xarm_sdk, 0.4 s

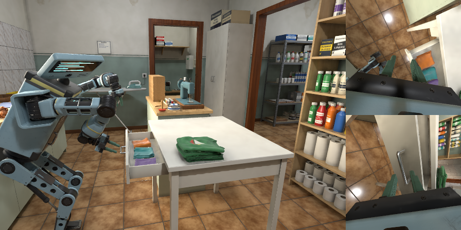R 433 -127 760, 88 -1 -48, 48 -1 88, 35. L 459 242 981, 18 0 -98, 79 -60 15, 40. Base. Camera 500 -1366 1291, 24 94 -25, 97 -24 1
right.set_servo_cartesian([433.4, -127.1, 760.1, 118.6, -0.1, 89.1])
right.set_gripper_position(268)
left.set_servo_cartesian([459.1, 242.5, 981.0, 171.5, -6.0, 53.8])
left.set_gripper_position(309)
base.move(0.0, 0.0, 0.0)

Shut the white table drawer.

right.set_servo_cartesian([453.7, -126.5, 748.9, 118.6, -0.1, 89.6])
left.set_servo_cartesian([459.2, 242.4, 981.1, 171.5, -6.0, 53.8])
